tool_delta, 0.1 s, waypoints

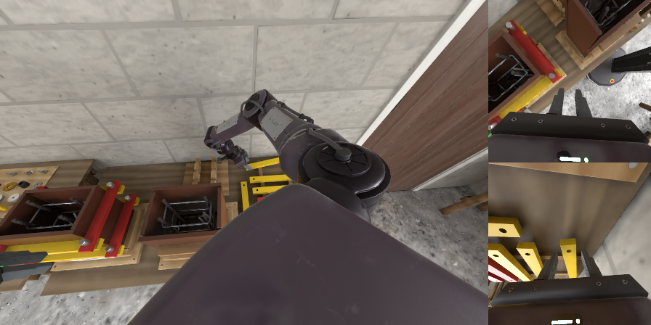R 25 721 527, 53 84 14, -27 0 96, 46. L -433 404 36, 16 97 20, 77 0 -63, 21. Base. Camera 757, 0 80 60, 100 0 0

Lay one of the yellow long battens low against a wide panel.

R509500512500501499500 L500500500500500501500 B500500500
